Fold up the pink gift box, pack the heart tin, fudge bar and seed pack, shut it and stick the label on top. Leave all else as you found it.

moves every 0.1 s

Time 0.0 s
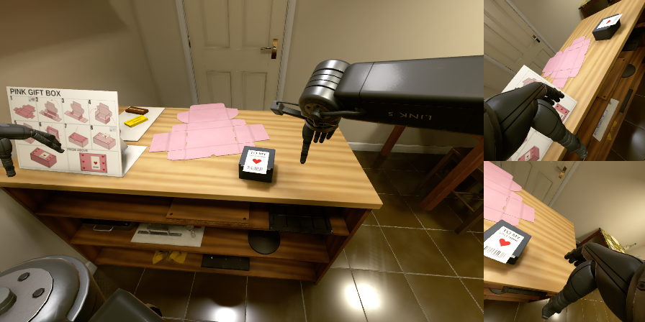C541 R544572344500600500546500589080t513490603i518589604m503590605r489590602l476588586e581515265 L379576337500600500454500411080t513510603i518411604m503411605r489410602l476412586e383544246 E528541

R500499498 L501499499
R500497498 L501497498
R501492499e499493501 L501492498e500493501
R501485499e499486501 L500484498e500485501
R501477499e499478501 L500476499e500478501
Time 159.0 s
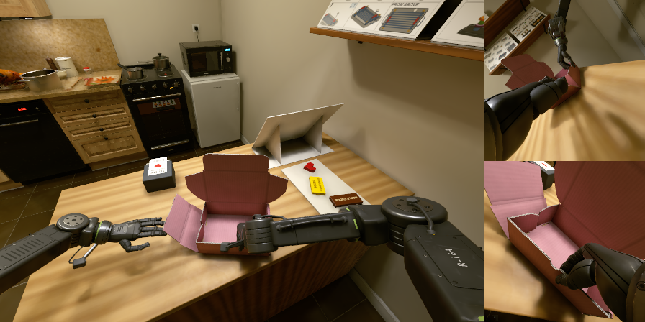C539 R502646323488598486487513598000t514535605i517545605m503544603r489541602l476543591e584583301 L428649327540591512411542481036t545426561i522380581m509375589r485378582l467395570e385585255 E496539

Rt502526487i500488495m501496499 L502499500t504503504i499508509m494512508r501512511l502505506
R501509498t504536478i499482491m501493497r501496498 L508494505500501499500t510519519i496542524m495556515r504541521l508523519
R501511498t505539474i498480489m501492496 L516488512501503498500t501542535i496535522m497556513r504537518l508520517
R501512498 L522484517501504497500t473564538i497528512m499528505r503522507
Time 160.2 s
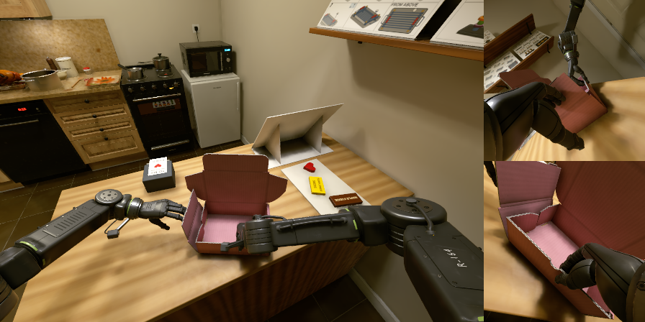C539 R502647324488598486487512598000t515535605i518544604m505543603r490540601l476543591e584583301 L451638339555583505417555497070t513503605i518420606m503420605r490419602l478421590e396590270 E496539

L528496506500503495500m500498500
L527497506500503496500
L526498506500503498500m500501500
L525500507m500501500
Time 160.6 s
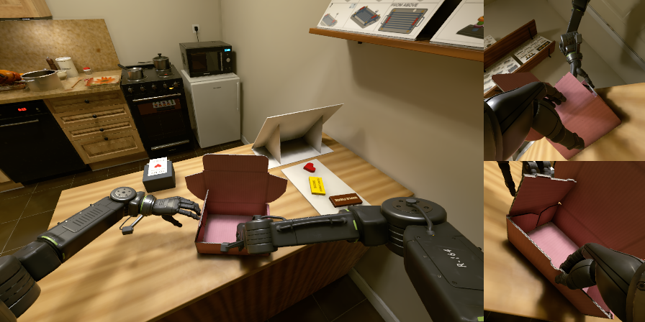C539 R502647324488598486487512598000t515535605i518544604m505543603r490540601l476543591e584583301 L460637341559581503419559501069t513502605i518422606m503419605r490419602l477419589e401592274 E496539

L524502508500502500500i500497499
L523504508500502501500
L521507508500503502500i499495499
L519508508501503504500i499496499
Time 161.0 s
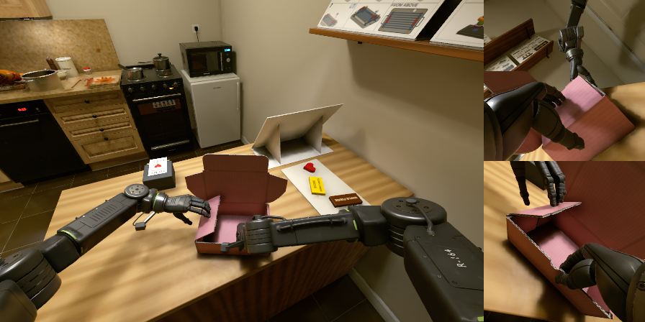C539 R502647324488598486487512598000t515535605i518544604m505544603r490540601l476543591e584583301 L467638343558581501419558503070t513502605i517418605m504421605r490419602l477419589e406594279 E496539

L517509508501502505500i500499500m499498500
L515509507500502506500i500501500e512495512
L513508505500501506500i500502501m499498501
L511507505500500505500
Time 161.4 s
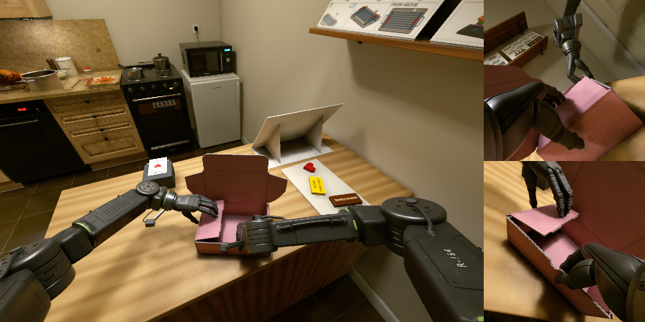C539 R502647324488598486487512598000t515535605i518544604m505544603r490540601l476543591e584583301 L472641345553585500415553506071t513502605i517418605m503418605r490419602l477419589e411593283 E496539

L511507504500499505500m500499500
L508506503
Lt500501500m500499500
Lt500492501i500503500m500501500r500504500l500503501
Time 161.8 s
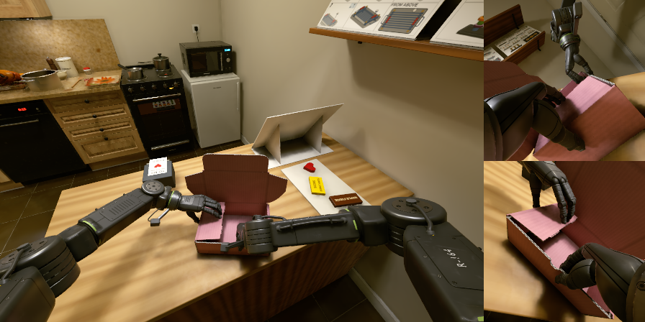C539 R502647324488598486487512598000t515535605i518544604m505544603r490540601l476543591e584583301 L474643346550587500414550505073t513504605i517419606m503417605r490419602l477419589e413593284 E496539

Lm500502500
hold
Li500503501
R501515497 L500502501501500504500
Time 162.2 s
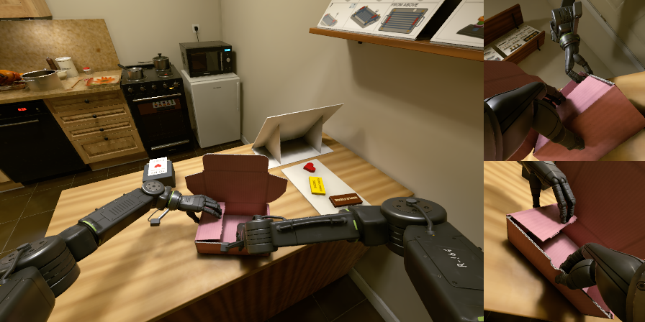C539 R502647324488598486487512598000t515535605i518544604m505544603r490540601l476543591e584583301 L474643346550587500413550505071t513503605i518420606m503419605r490423602l477422590e413593284 E496539

R501518497 L499504501501500509500
L498504501501500512500t500492501r500501500l500501501
R501518497 L497504501500500511500i500504500m500501500
L497504501500500510500
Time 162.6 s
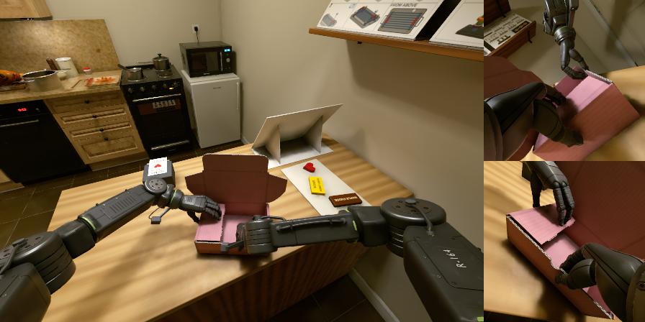C539 R501647324487598487487512598000t515535605i518544604m505543603r490540601l476543591e584584301 L473644347538592501408538505065t513498606i518420606m503419605r490423602l476422591e411590285 E496539

L498505501500500509500m500502500r500501500
L498505501501500510500t499496500
L499506501501500510500i500504500r500501500l500501500
L498506501500500510500t500496499i500505500m500502500r500502500
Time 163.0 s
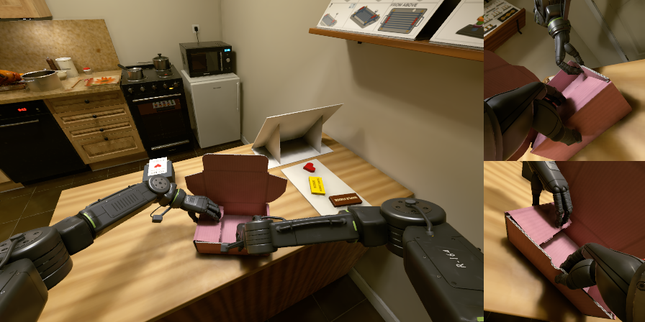C539 R501648324487598486487512598000t515535605i518544604m505543603r490540601l476543591e584584301 L472646347527596502404527506061t513494606i518421605m503420605r490424602l477424591e411588286 E496539

L498507501500500510500i500504500l500501500
L497508501500500510500i500505501m500503500r500503500l500502501
L497508501501500509500t500497500i500507501m500505500r500504500l500504501
L496508501501499508500t500496500i500508500m500506500r500505500l500504500
